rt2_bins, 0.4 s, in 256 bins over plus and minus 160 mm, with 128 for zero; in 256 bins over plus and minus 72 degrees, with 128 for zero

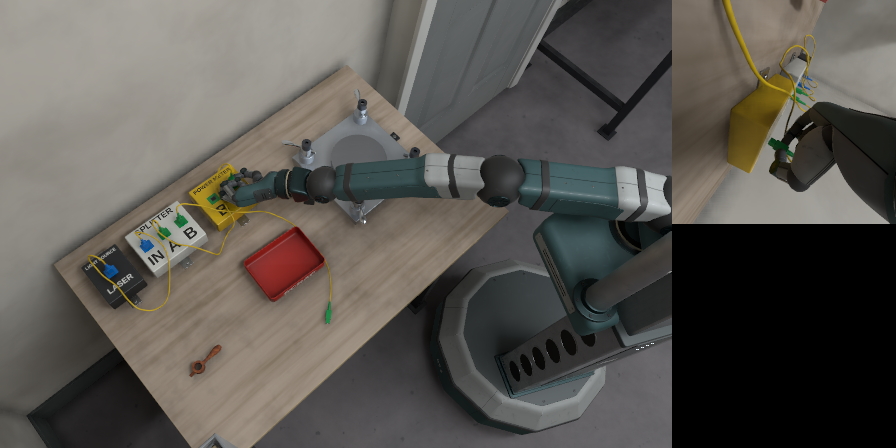R 431 821 65, 82 46 -34, -48 88 3, 1, tips 18 34 107, 19 56 108, 7 45 62. Base. Camera -230 821 1199, 39 -17 -91, -27 -96 6

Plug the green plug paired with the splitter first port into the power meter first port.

0 127 128 124 128 128 128 255 128 128 128 128 128 128 128 128 128 128 128 128
